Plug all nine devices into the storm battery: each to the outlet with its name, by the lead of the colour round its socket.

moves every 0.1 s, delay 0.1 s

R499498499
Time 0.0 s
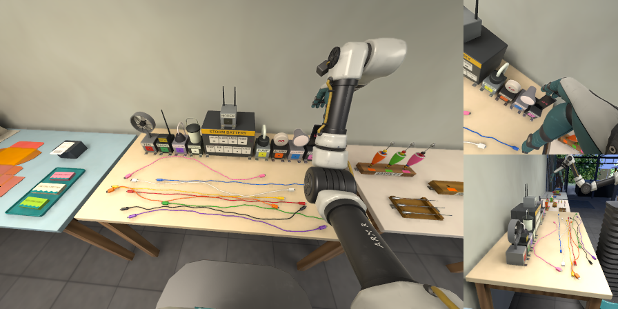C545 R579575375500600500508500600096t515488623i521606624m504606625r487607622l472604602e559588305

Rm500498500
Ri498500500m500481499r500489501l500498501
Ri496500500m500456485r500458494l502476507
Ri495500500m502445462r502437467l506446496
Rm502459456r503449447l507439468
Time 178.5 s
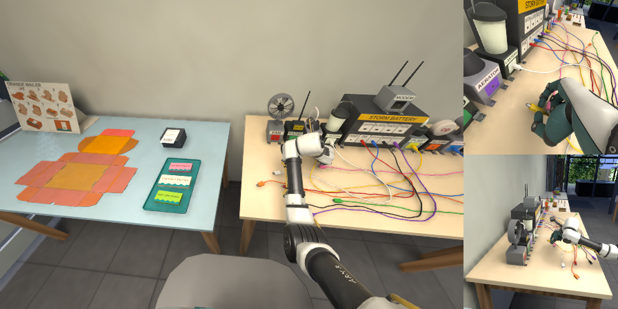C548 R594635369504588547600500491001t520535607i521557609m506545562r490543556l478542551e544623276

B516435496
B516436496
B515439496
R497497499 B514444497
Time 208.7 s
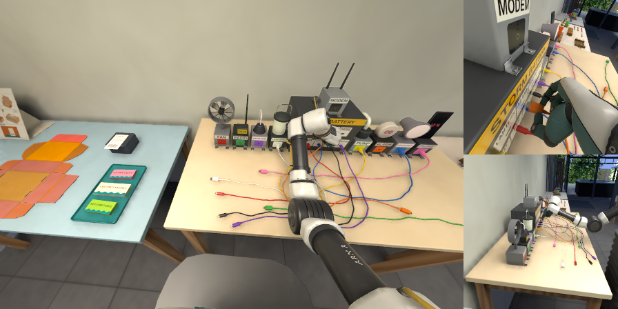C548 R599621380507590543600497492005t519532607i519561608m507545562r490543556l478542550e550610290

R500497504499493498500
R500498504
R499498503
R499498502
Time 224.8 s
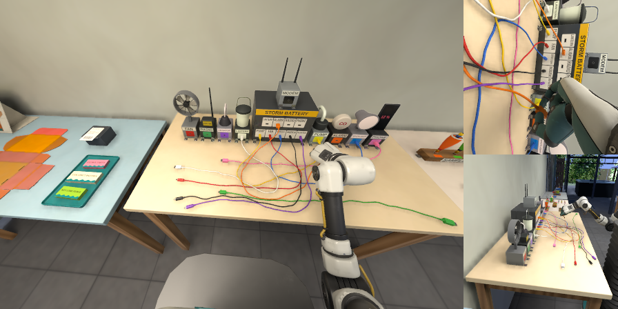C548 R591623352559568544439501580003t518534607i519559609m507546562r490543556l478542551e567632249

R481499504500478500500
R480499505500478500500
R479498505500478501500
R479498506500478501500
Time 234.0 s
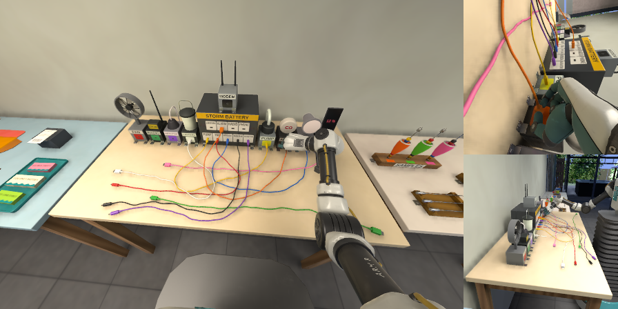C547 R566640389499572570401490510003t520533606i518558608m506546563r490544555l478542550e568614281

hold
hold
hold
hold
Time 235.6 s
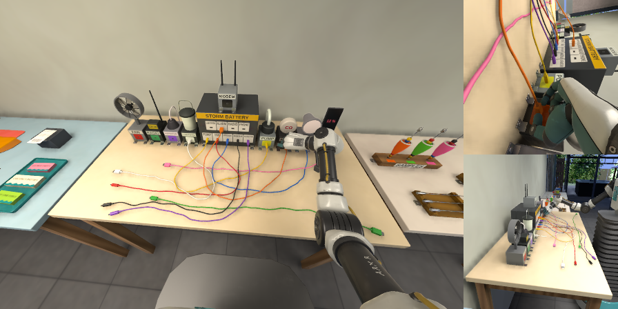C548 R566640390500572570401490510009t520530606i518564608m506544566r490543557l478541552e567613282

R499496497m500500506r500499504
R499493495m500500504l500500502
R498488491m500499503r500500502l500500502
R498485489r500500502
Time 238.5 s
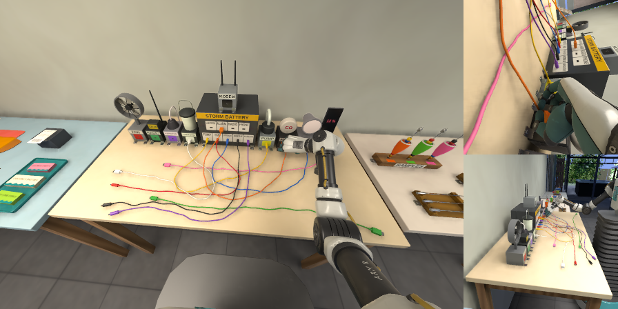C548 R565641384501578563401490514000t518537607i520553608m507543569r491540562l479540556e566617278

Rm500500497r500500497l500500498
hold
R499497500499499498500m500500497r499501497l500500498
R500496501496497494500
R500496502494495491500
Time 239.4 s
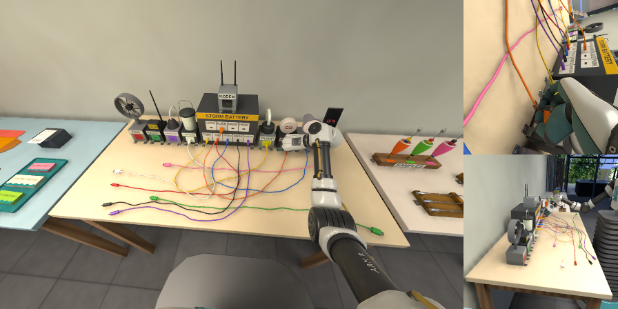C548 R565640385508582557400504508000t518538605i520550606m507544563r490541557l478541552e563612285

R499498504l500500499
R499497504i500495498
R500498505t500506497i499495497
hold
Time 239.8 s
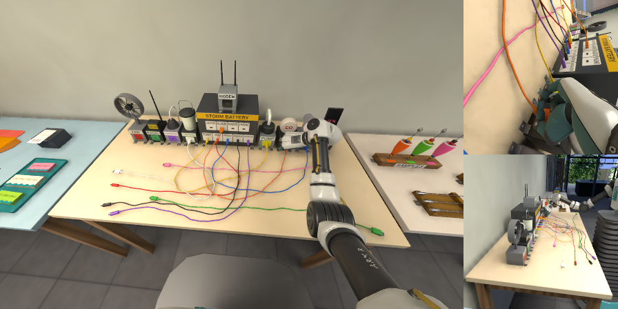C548 R566640387508583556400505507000t518539605i521550607m507545563r490543556l478542551e562610287

R499498502t501507497
hold
hold
R499499497t501505498i501496498m500500499r499501499l500501499
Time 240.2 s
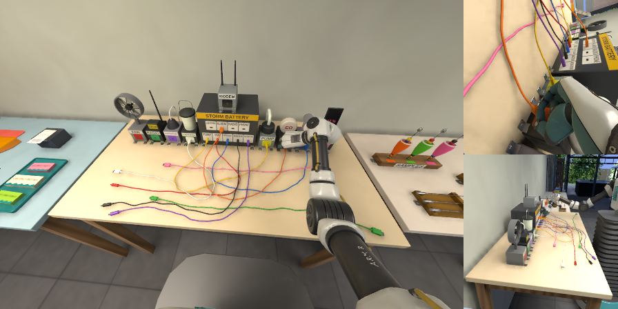C548 R566640388508583555400505507000t518539606i520550607m507545563r490543556l478542551e562608288

R499499496t500501499i500499499
Rt500499499i500502500m500499502r500499502l500499501
Rt500495500i499508501m500499506r500497506l501498505
Rt500493501i499511501m500499507r500497507l501497507
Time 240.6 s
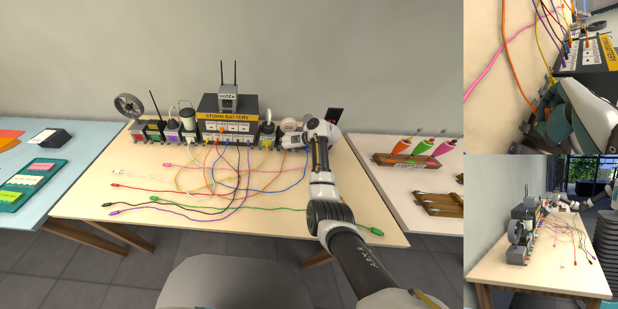C548 R566640387508583555400505507000t517539606i519551607m507545562r490544555l478542550e562609288

Ri499510501m500500506r500498508
Ri499507501m499500506
Rt500499500i499502500m499500505l501500502
Rt500501500i500499500r500500502
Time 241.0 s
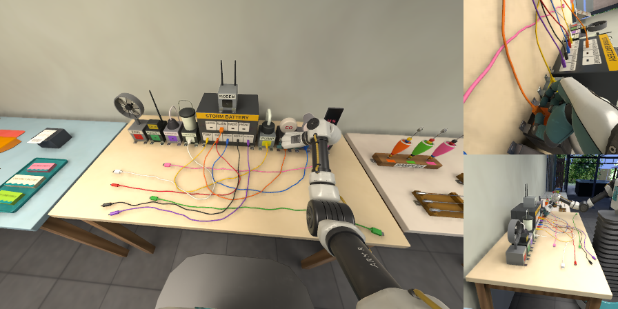C548 R566640387508583555400505507006t517532606i518562608m506544571r490540565l478539557e562609288

R499497498t500501500r500500501l500500502
R499496497l500500502
R499494495
R498489491
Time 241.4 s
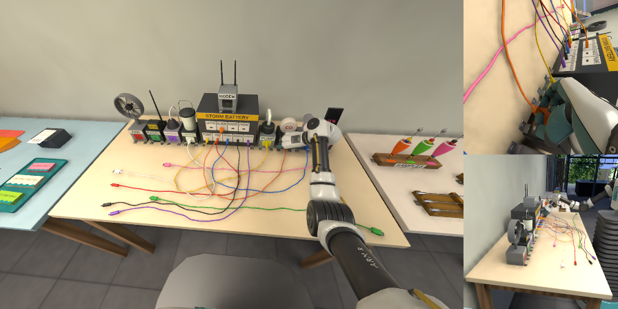C548 R566640387508583556400505507005t518533606i518562608m506544574r490540566l478539559e562610287

R498486488
R498488491
hold
hold
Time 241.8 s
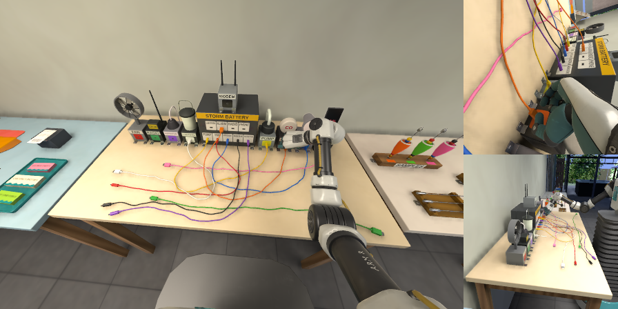C548 R565636384508583556400505507005t518533606i518562608m506544574r490540566l478539560e563612285

hold
R498502499506501501500
R498506499512503502500
R499509498516503503500
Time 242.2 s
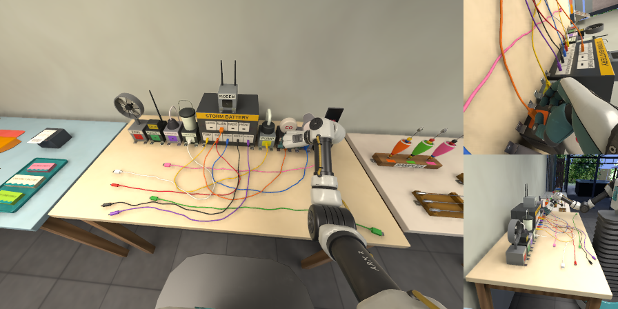C548 R565636384508582557400504508005t518533606i518562608m506544574r490540566l478539560e563612284

R499507499517503503500
R499507499518503503500
R498509499517503502500
R498510499515502501500
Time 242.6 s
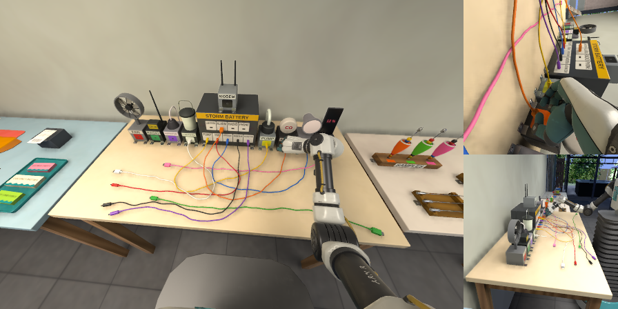C548 R565639385508568573401498512005t518533606i518562608m506544574r490540566l478539560e565620274

R498510500511501500500
R498507500506501500500
R499503500
hold
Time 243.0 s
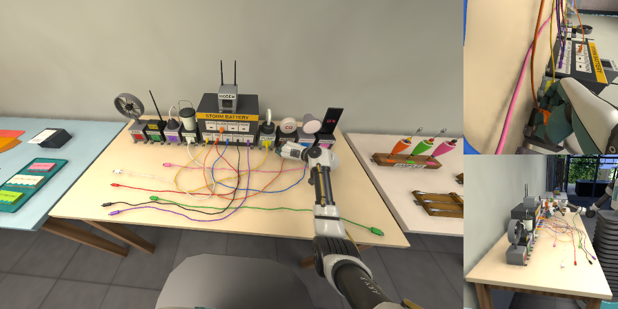C548 R565643385509556582401496514005t518533606i518562608m506544574r490540566l478539560e565624268

Rt500504500i500495500
hold
Ri500495500
Rt500502500i501494500
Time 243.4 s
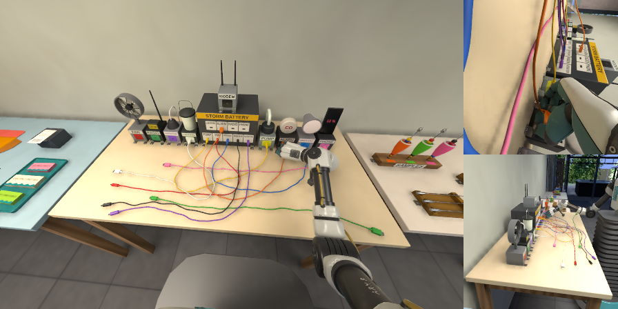C548 R565644385509556582401495514001t518535607i518558608m506544574r490540566l478539560e565624268

hold
Rt500499500i501495499
Rt500501498i500497497r500500499l500500499
Rt501505497i501494496m500500497r500500497l501500497
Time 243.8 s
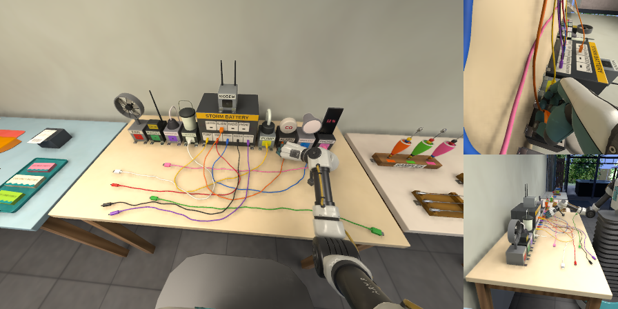C548 R565643385509556582401495514000t518536607i519554609m506544574r490540566l478539560e565624268

Rt501508496i501493495
Rt500506497i501494497m500500497r500500497l501501497
Rt500504498i501496498m500500497r500500497l501500497
Rt500503499m500500497l500500498
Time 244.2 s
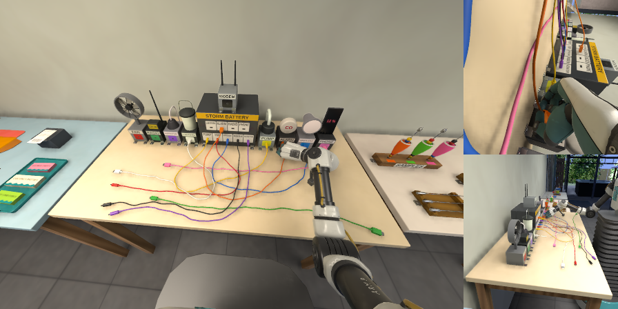C548 R565644385509556582401495514000t518536606i519553608m506544571r490540563l479539557e565624268

Rm500500497r500500497l500500498
Rm500500497r500501498
R499497499497499500500l500501499
R500495499492498499500
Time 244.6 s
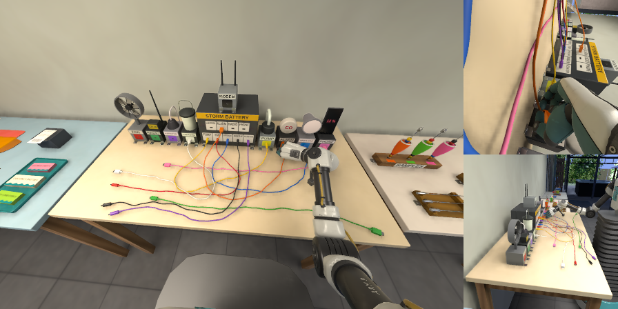C548 R565644385509556582401495514000t518536606i519553608m506544567r490540560l479540554e565624268

R500493500487497499500
R500492500485497498500t500504498r500501499
R500492501484497499500t500505498i500495498m500500499l500501499
R500492501485497499500i501495497m500501498r500501498l500501498
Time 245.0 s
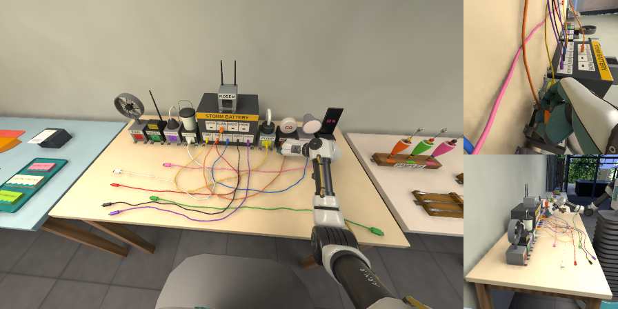C548 R565642385507569572401499511000t518536606i519553608m506544566r490541559l478540554e565621274

R500493502488497499500t500506497i501494496
R500494504493498499500t500507497i501493496m500501498r500501498
R500496506
R500497507t501507497l500500499
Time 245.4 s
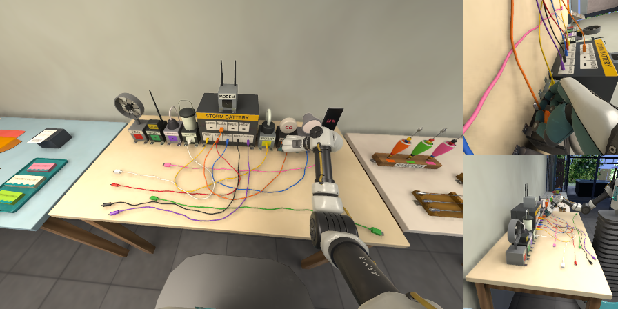C548 R565641385506578562400501508000t518537606i519553608m506545564r490542557l478541552e564615282

R500497508r499501499
R500497508t500507497m500500499
R500497507
hold
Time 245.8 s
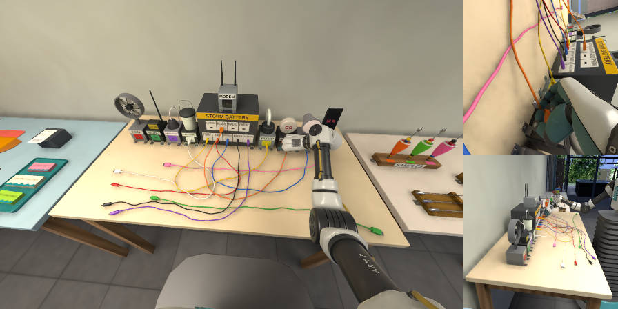C547 R566642387505579561400501508000t519537605i519553608m506545563r490543556l478541551e564613284

hold
R500496507
R500495508
hold
hold
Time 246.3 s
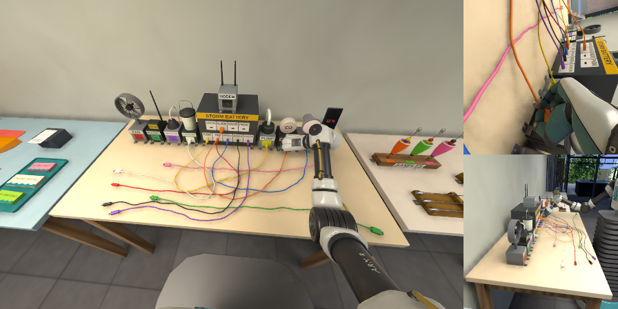C547 R566642387505579561400501507000t519537605i519553607m506545562r489543556l478541551e564613285

R500496505
R499496503
R499496502t500504499i501497498m500500502r500499502l501500501
Rt499499500i500503499m500499507r500499504l501498505
Rt499496501i499508500r501497507
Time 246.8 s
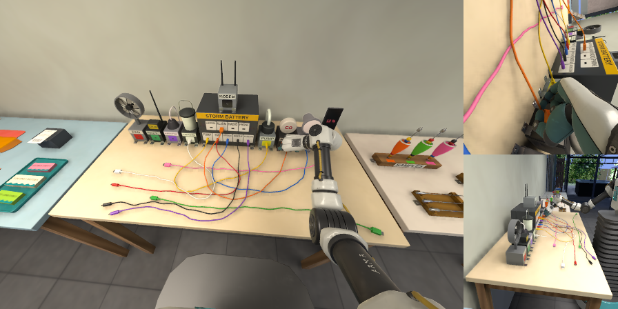C547 R565641387506578562400501508000t519537605i519553608m506545563r490543556l478541551e564613284

Ri499508500m500499508r500498507l501498507
Rt498496502i499507502r500499505
Rt497496502i499504501m500499504r500500502
Ri500501500m500500502r500500502
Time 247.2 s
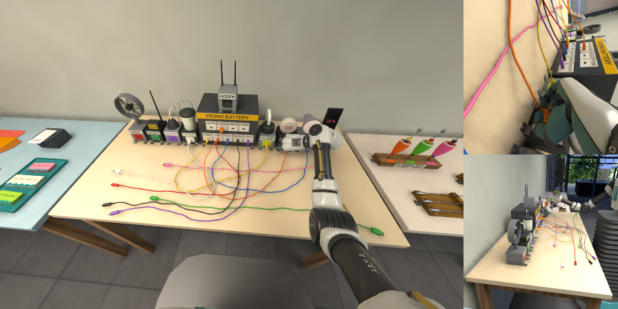C548 R565641387506578562400501508003t520534605i518561608m506544572r490540564l479539558e564613284

Rt496496502i500499500r500500501
R500496499
R500493497t496497502
R499487491t496497502
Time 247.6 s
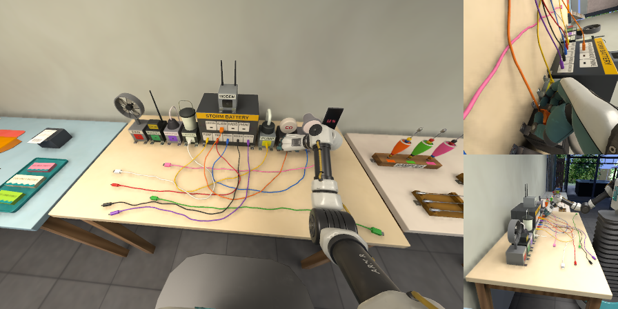C548 R565641387506578562400501508005t519533606i518562608m506543574r490540566l479539559e564613283

R498482484t496498501
R497478479t499500500
R497478478t502502499
R497485485
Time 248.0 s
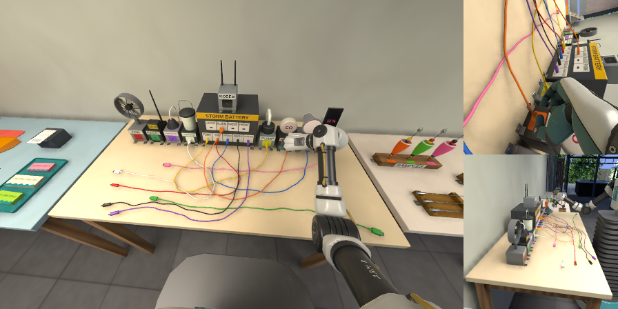C548 R565634381506578562400501508006t515531607i518561608m506543574r490540566l479539559e565616279

hold
hold
hold
hold
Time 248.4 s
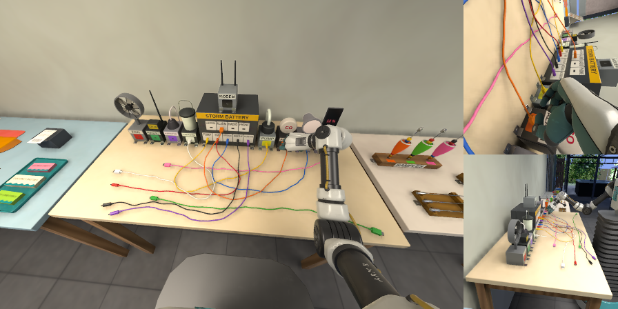C548 R565632378506578562400501508005t517532607i518561608m506543574r490540566l479539559e567618277

R505494484500505500500t500495500i499505500
R511491469501510500500
R519493457501515500500t500496500
R522496457502518500500
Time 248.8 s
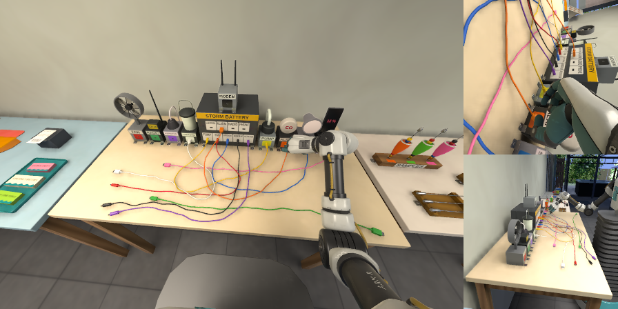C548 R568630371511578562401501516011t517528607i517566608m506543574r490540566l479539559e569620271

R523499460502521499500
R521499465502522499500
R518499468501522499500
R518499470501522499500
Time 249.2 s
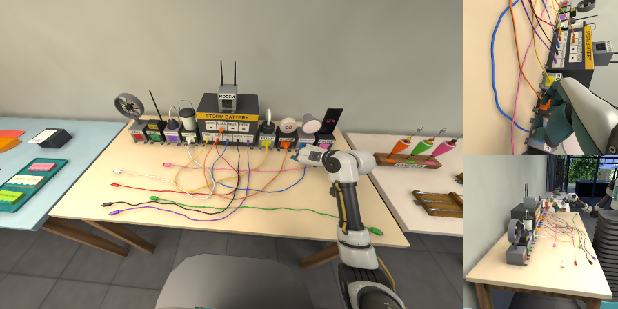C548 R577630357528576558409501542012t517528607i517566608m506543574r490540566l479539559e577627253

R517499471502522499500
R517499472502521499500
R516499472501521499500
R516499474501521498500
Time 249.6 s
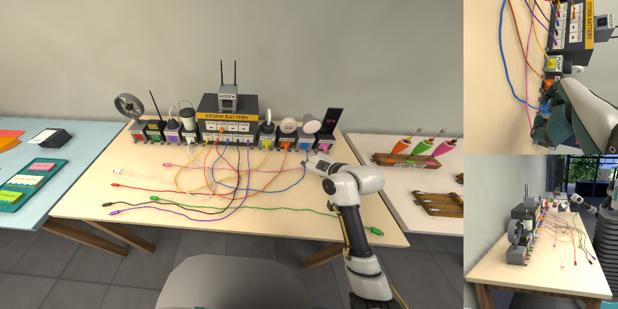C547 R585630345544575550425500566012t517528607i517566608m506543574r490540566l479539559e579629239

R516499475501522498500
R516499475501522498500
R516499475501522498500
R516499475501522498500
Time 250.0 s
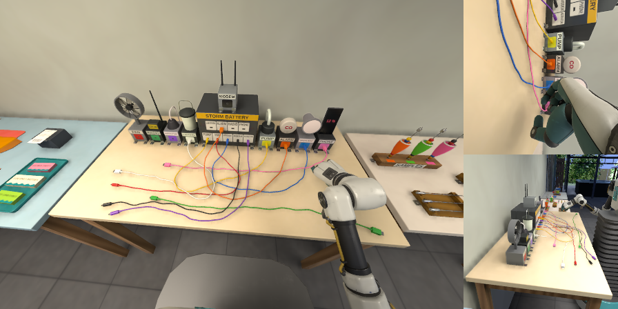C547 R592630335558573536447500585012t517528607i517566608m506543574r490540566l479539559e576631230

R516500475500522498500
R516500475500522498500
R517499475500522498500
R517499474500522498500
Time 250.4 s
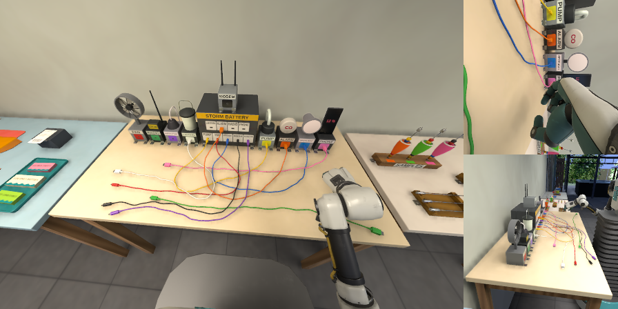C547 R599631324567572518474500596012t517528607i517566608m506543574r490540566l479539559e571633226

R518499474500521498500
R519500473500522498500
R521500472500522498500
R521499470500522498500
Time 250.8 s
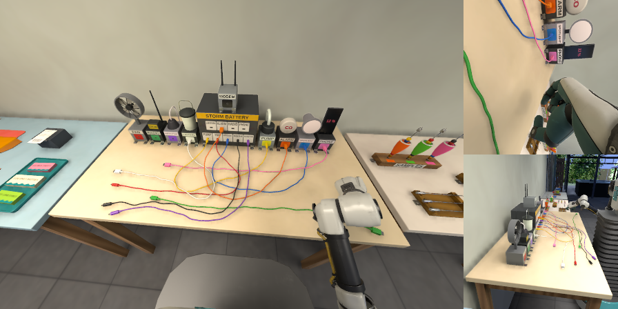C547 R606631313571571498502500600012t517528607i517566608m506543574r490540566l479539559e570633222

R523499467499522497500
R525499465499521498500
R527500463499520498500
R525499465500517498500
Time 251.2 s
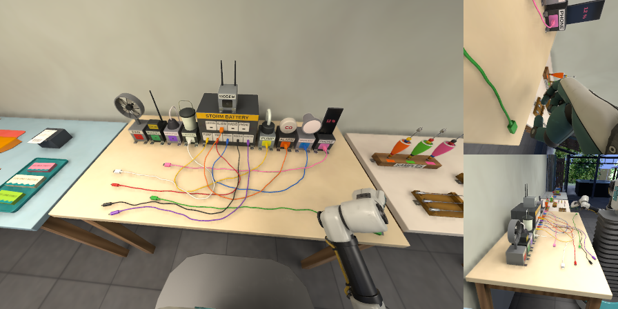C547 R616631300569569478530500595012t517528607i517566608m506543574r490540566l479539559e578629216

R516499477500511499500
R506498490
hold
hold
